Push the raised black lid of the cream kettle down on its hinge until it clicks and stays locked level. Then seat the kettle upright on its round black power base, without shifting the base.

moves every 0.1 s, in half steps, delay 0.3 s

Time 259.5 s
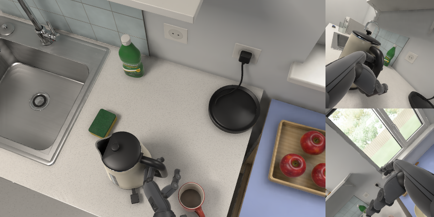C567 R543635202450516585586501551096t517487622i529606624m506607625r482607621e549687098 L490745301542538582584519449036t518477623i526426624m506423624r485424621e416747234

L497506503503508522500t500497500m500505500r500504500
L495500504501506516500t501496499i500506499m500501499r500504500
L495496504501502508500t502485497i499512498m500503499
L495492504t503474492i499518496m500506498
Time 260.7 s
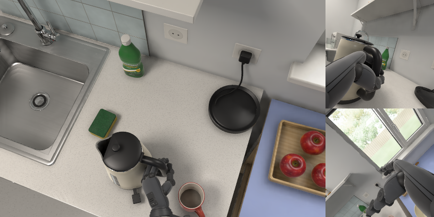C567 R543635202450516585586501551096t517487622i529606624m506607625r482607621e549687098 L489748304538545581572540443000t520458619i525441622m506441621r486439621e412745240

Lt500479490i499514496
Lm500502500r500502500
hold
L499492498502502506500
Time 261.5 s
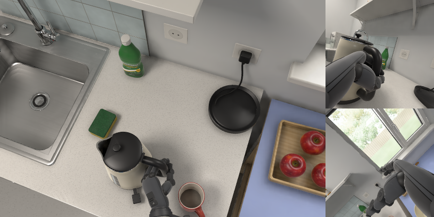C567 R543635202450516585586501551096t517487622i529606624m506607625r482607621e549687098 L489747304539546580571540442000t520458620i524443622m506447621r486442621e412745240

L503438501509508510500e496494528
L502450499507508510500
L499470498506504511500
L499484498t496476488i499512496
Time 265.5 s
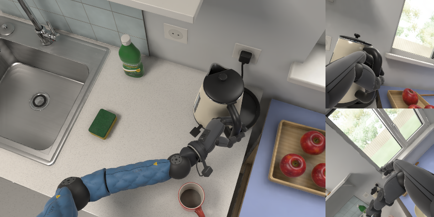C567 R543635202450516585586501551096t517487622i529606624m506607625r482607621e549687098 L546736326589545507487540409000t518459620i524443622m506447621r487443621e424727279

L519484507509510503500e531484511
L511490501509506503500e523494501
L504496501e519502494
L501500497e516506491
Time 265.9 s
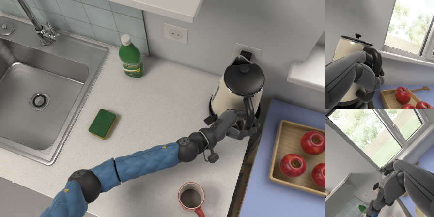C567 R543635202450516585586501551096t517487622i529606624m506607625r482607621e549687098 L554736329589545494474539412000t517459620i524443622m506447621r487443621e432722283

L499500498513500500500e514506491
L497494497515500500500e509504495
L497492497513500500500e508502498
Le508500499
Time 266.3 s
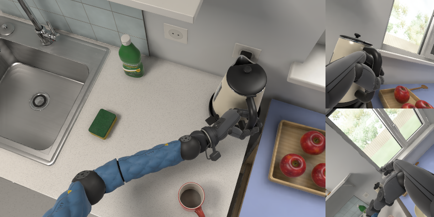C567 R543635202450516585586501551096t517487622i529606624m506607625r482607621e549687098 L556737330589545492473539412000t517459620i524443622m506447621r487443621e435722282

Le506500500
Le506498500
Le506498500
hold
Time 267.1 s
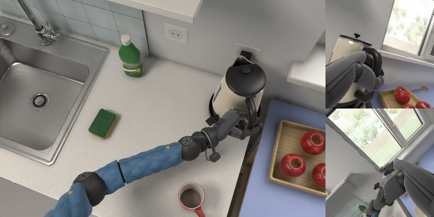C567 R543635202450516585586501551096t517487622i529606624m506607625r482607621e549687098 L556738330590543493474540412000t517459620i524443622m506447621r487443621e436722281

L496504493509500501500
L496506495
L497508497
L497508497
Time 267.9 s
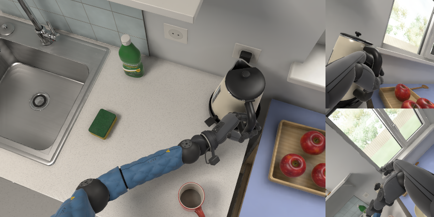C567 R543635202450516585586501551096t517487622i529606624m506607625r482607621e548687098 L556743329590543494474541413000t515458620i524443622m506447621r487443621e437725277

Lt501477488
hold
hold
L497486497
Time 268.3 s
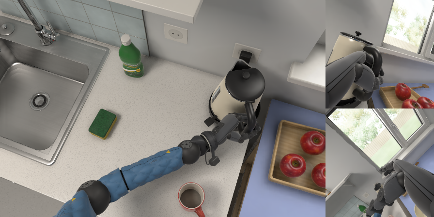C567 R543635202450516585586501551096t517487622i529606624m506607625r482607621e549687098 L556743329590543494474542413000t515458619i524443622m506447621r487443621e438726276

L494478496
L494466494
L494458489
L493452485508502499500
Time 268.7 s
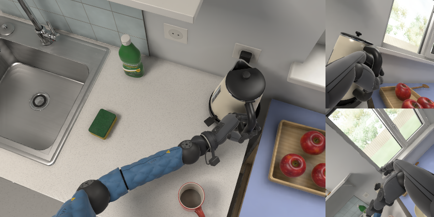C567 R543635202450516585586501551096t517487622i529606624m506607625r482607621e549687098 L556743329590543494474541413000t515458619i524443622m506447621r487443621e437726277

L486452488511500501500
L462462491511496503500
L438474490511494503500
L420484492511492503500
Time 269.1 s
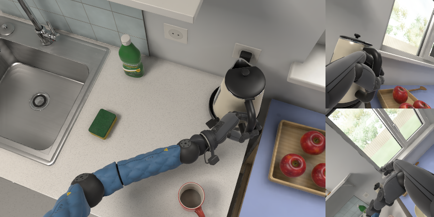C567 R543635202450516585586501551096t517487622i529606624m506607625r482607621e549687098 L555736327590542493474540412000t518459620i524443622m506447621r487443621e434723281

L413486492511490501500e431520480
L412486493511488501500e431518476
L412490493511488503500e431512476
L413492496511488503500e433508475
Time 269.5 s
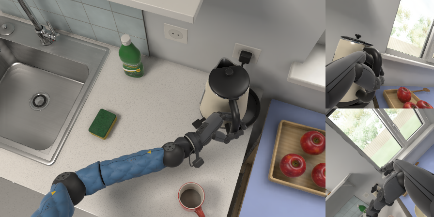C567 R543635202450516585586501551096t517487622i529606624m506607625r482607621e548687098 L541734327590543498479540411000t518459620i524443622m506447621r487443621e421724282

L411494499511488503500e436508470
L408496502511486503500e438510463
L407498505511484503500e440510458
L406500507511482503500e447510452
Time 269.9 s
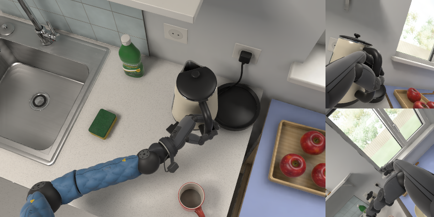C567 R543635202450516585586501551096t517487622i529606624m506607625r482607621e548687098 L522734327591542507488540409000t518459620i524443622m506447621r487443621e404727276

L406502509511482503500e451510446
L408502508511484503500e456508447
L412502507511484503500e462508447
L424502505509486503500e470506453
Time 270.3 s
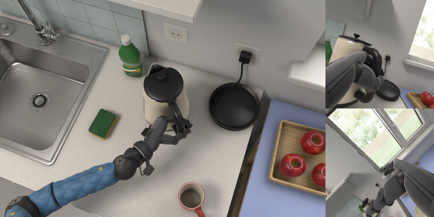C567 R542635202450516585586501551096t517487622i529606624m506607625r482607621e549687098 L501736329589541518500541409000t518459620i524443622m506447621r487443621e390729267

L436500504510488505500e479504461
L454496502510492505500e487502473
L468496500508494506500e493502483
L484502497e501506489
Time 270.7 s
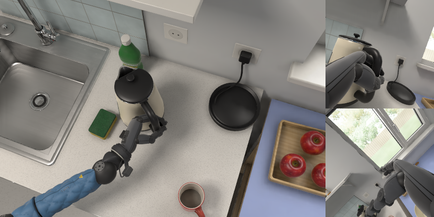C567 R542635202450516585586501551096t517487622i529606624m506607625r482607621e549687098 L484738332588539528511541409000t518459620i524443622m506447621r487443621e381730255

L495506497e508508491
L497506497e510508493
L497506497e509506495
Le506504498
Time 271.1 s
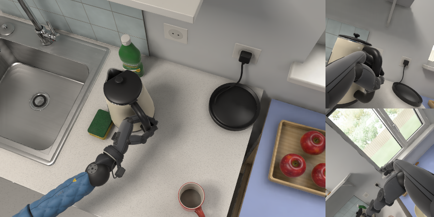C567 R543635202450516585586501551096t517487622i529606624m506607625r482607621e549688098 L478740333587539532515541410000t518459620i524443622m506447621r487443621e378731249

hold
hold
L498490494509500508500
L498490494e499498504
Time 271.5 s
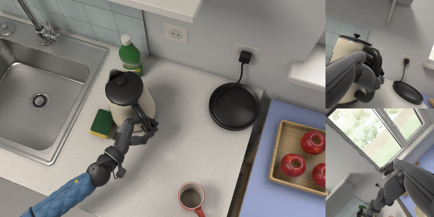C567 R543635202450516585586501551096t517487622i529606623m506607625r482607621e548687098 L478742333587539532514541410000t518459620i524443622m506447621r487443621e380733247

Le500498506
L497490497511500507500
L497494497
L497500497
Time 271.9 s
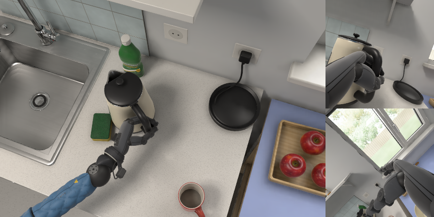C567 R542635202450516585586501551096t517487622i529606624m506607625r482607621e548687098 L478742333586539532514541410000t518459620i524443622m506447621r487443621e380733247

L499506496
L497510497
L497506497
L498502494
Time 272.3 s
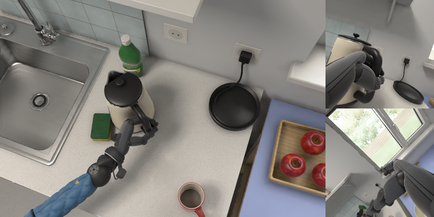C567 R543635202450516585586501551096t517487622i529606624m506607625r482607621e549687098 L478744333586539532515542410000t518459620i524443622m506447621r487443621e381734246

hold
L496494495
hold
hold
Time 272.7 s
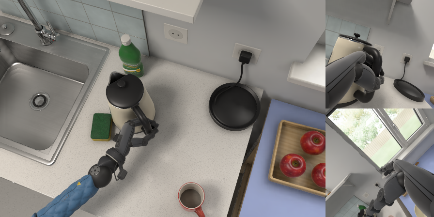C567 R543635202450516585586501551096t517487622i529606624m506607625r482607621e549687098 L478747333586539532514542411000t517458620i524443622m506447621r487443621e384736243

L499498498500500500500t499481492i500508498
Lt499494498i500503499
Lt500501500i500500499m500499500
L497498497t500502500i500500499m500498500r500498500
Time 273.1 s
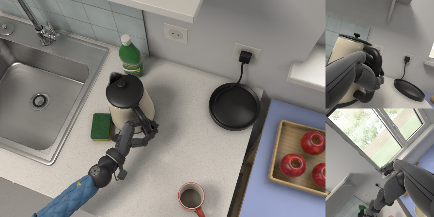C567 R543635202450516585586501551096t517487622i529606624m506607625r482607621e549687098 L478747333586539532514542410000t517458620i524443622m506447621r487443621e384736243

L499498498t500502500i500499500m500497500r500497500
Lt499502500i500498501m500497501r500497500
L499498496501498502500t499506501i501494501m500492501r499493500
L498498494t499511502i501491501m500491502e494494506
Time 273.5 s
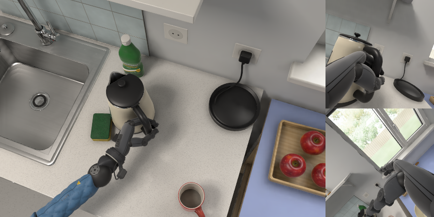C567 R542635202450516585586501551096t517487622i529606624m506607625r482607621e549687098 L478747333587539532514541410001t518461620i525441622m506446621r486442621e384736244

L499498492501500502500t499512503i501489502m500491503r499493500
Lt500508502i501490502m500494502r499491500
L500496494497496499500t500506501i501490501m500494501r499489500
L499494492491490499500r499489500
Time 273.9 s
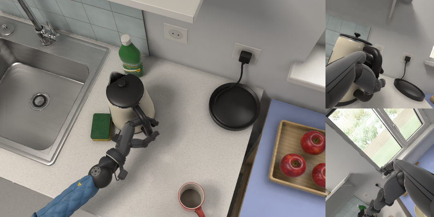C567 R543635202450516585586501551096t517487622i529606624m506607625r482607621e549687098 L478747333586539532515541410017t517469622i525434623m506437622r486437621e384736244

L499490492486484496500t500506501i501493500m500494501r499488500
L498488492482480495500t500504501
L495488491479478494500t500506500i501494499m500494500r499491500
L491488492479476494500t500503500i500497500r500500501
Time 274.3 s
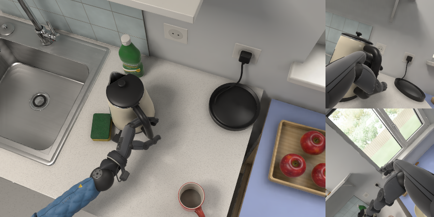C567 R543635202450516585586501551096t517487622i529606624m506607625r482607621e549687098 L479747332585540535520537409034t517476623i526422625m506430624r485427621e383736244

L484484495479476492500t500505500i500495500m500495500r500501500
L477482495480478492500t500504500i500501500m500496500
L470480491486484494500t500505500m500495500r500499500e492498494
L467482483491490497500i500504500m500497500e482492489
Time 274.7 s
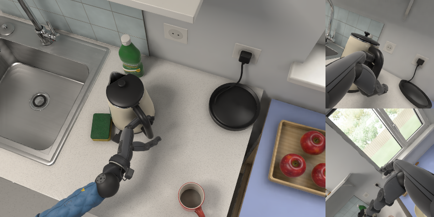C567 R543635202450516585586501551096t517487622i529606624m506607625r482607621e549687098 L477745331580541543538520410046t517482624i527416625m506424624r484419621e384736244

L469494468497494497500e481498466
L473506450501496497500t500502500i500501500m500499500r500499500e486502442
L484510436504498499500r500499500e491504432
L500506435t500503500i500498500m500497500r500497500e494502447
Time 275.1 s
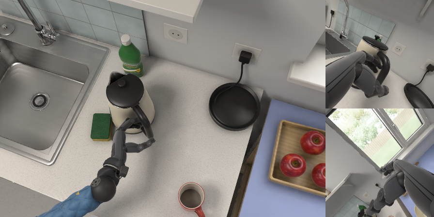C567 R543635202450516585586501551096t517487622i529606624m506607625r482607621e548687098 L471741328577543547548510413052t517487624i527418625m506419624r484419621e382736242

L535494453497500503500t500504500i500497500m500496500r500496500e519512494
L569482478492500509500t500502500m500497500r500498500e553526535
L584476494491500511500t500505500i500495500m500495500r500496500e578530553
L584474498489500512500t500503500i500497500m500498500r500498500e589528554
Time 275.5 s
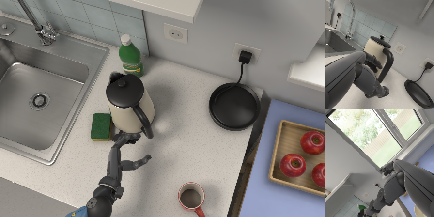C567 R543635201450516585586501551096t517487622i529606624m506607625r482607621e548687098 L469744315577542549549510414055t517489624i527418625m506417624r484417621e380736229

L577474498488500510500t500506500i501495500m500495500r499494500e591522547
L571476498490500509500t500503500i500497500m500498500r500497500e586514540
L550480499t500504500i500496500m500496500r500496500
L529488499497500503500
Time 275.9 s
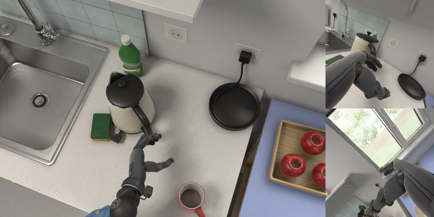C567 R543635202450516585586501551096t517487622i529606623m506607625r482607621e549687098 L488739314573551546549508413064t517493624i527413625m506413624r484413621e395742238

L512494498
hold
L497498499
hold
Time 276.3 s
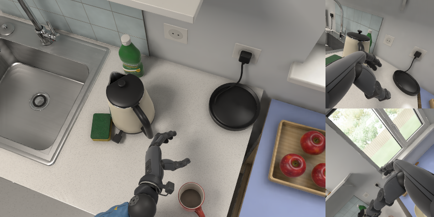C567 R543635202450516585586501551096t517487622i529606624m506607625r482607621e548687098 L497736314570556544549506413072t517497624i528409625m506409624r483409621e409744244

hold
Lt500502500i500498500m500505499r500501500
Lt500506500i500493501m500525491r501516497
Lt500511499i501489500m500540474r503540481
Lt501512498i501489499m500538458r503547458
Lt501509498m500522466r502532454
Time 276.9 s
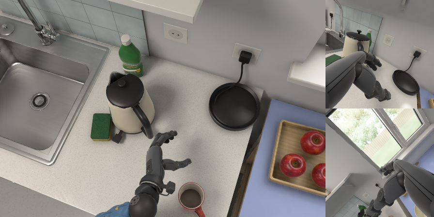C567 R543635202450516585586501551096t517487622i529606624m506607625r482607621e548687098 L498736314570556544549506413073t516499624i528408625m506412624r484410621e410744244

hold
Lm500502493
Lm500501494r500500494
Lm500500495
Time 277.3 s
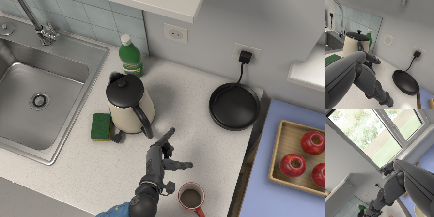C567 R543635202450516585586501551096t517487622i529606624m506607625r482607621e548687098 L498736314570556544549506413069t517512622i529397624m506455582r487460576e410744244

hold
hold
hold
hold
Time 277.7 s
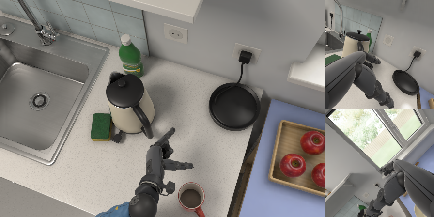C567 R543635202450516585586501551096t517487622i529606623m506607625r482607621e548687098 L498736314570556544549506413070t517513622i529397624m506456575r487460567e410744244

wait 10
L505498509499500503500t500488502i500505501
L513498521497500505500t500482502i499511501
L524498541496500506500t499484501i499510500
L535498558494500508500t499488500i499507499
L544498572490500509500t500489500i500507499e564480563
L549498581491498511500t500486500i499510500e572470567
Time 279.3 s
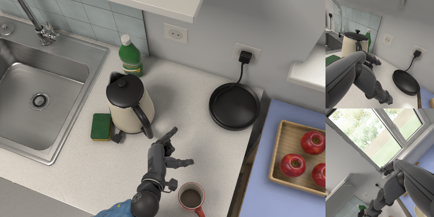C567 R543635202450516585586501551096t517487622i529606624m506607625r482607621e548687098 L499736316569558543549506413057t517503624i528403626m506456575r487460567e412744246

L552496582491498511500t500487500i499511500e577464564
L552496582489498512500t500491500i499511500e578458559
L552498582489500512500t500494500i499511500e578452555
L552498582491500511500t500494500i499512500e578442553
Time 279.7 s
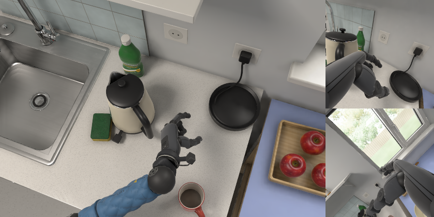C567 R543635202450516585586501551096t517487622i529606624m506607625r482607621e549687098 L509737331564565540549505413035t517487624i527414625m506456575r487460567e426740258

L551498580491498511500t500501499i499504499
L548496579491498511500t500501500i500502500
L545496569493500511500t500497500i500504500
L540496559495500510500t500497500
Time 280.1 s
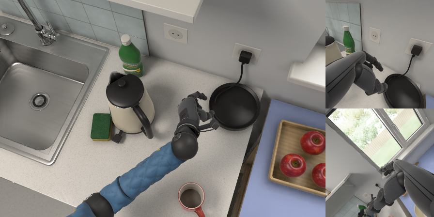C567 R543635202450516585586501551096t517487622i529606624m506607625r482607621e549687098 L521738350558574534549502413018t517477624i526429625m506456575r487460567e443729271

L529496543496500508500t500495500
L517496528497500503500t501488497i499512496m500500499r500500498
L508498512t500501500i500501500r500500499
L503496501t500499500i500502500m500501500
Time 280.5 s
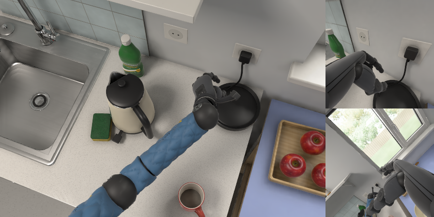C567 R543635202450516585586501551096t517487622i529606624m506607625r482607621e548687098 L531738366551581530550501413014t517475624i525434625m506456575r487460567e459712279

Lt499504502i500495502m500500501r500500501
Lt500501501
hold
Li500499500
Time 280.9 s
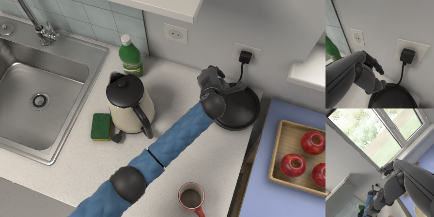C567 R543635202450516585586501551096t517487622i529606624m506607625r482607621e548687098 L534738370550582529550500413008t517471623i525438624m506456574r487460566e465704281

hold
L496496495
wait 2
L497496497
R497504499e501504497 L497502497e506500500
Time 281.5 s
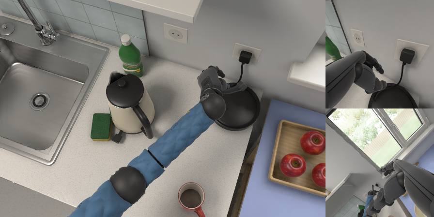C567 R543635202450516585586501551096t517487622i529606624m506607625r482607621e548687098 L534738370550582529550500413010t517472624i525436625m506456575r487460567e464704281

R499518498e503514495 L497516497e510516497
R499532498e504528492 L497532497501500502500e513532494
R499544498e503538491 L499544498e513540494
R499546496e504542492 L499546498e511544496
R499542496e503542495 L497542497e509546495
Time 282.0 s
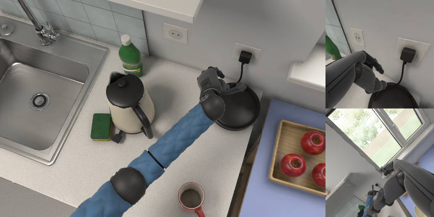C567 R543637202450516585586501551096t517487622i529606623m506607625r482607621e549689097 L534740370550582529550500413010t517472624i525436625m506456575r487460567e465707280

R497536499e504536499 L497534497e508542498
R497532499e506534500 L497530499e508540499
R497534497e506536500 L497534499e510544497
R497536497e506538500 L497536497e510546497
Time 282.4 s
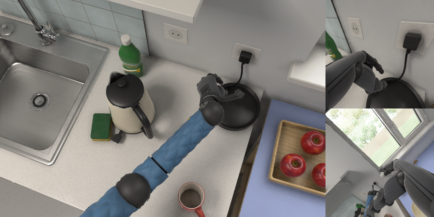C567 R543648202450516585586501551096t517487622i529606624m506607625r482607621e549697095 L534751370549582529550501413010t517472624i525436625m506456575r487460567e466717279

R497532497e506534500 L497530497e510544497
R497520497e509524503 L497516497e511540496
R495506497 Le511520496
hold
